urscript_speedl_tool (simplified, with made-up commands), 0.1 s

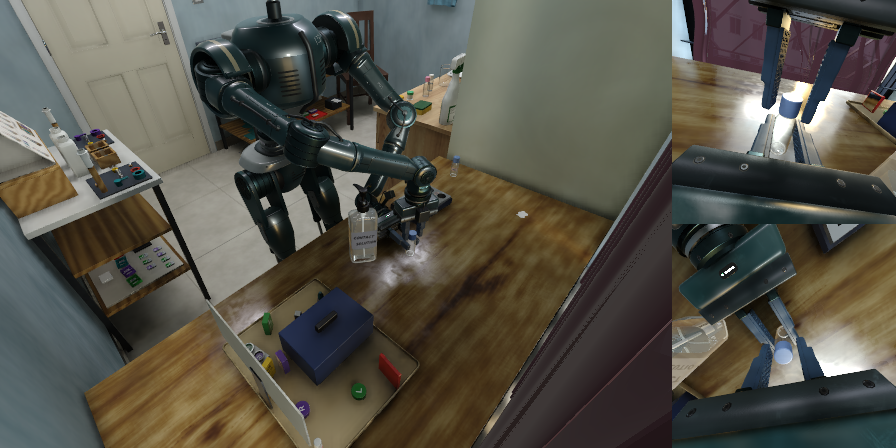R 189 666 732, 0 100 0, 94 0 33, 35. L 187 701 730, 57 13 -81, -82 0 -58, 26. Base. Camera 744, -3 65 76, 100 5 0

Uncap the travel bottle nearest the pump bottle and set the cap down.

right: speedl(in_tool([0.000, 0.000, 0.000, 0.00, 0.02, 2.03]), a=5)
right: rq_move(175)
left: speedl(in_tool([0.000, 0.000, 0.000, 0.00, 0.00, 0.00]), a=5)
left: rq_move(208)
set_base([0.000, 0.000, 0.00])
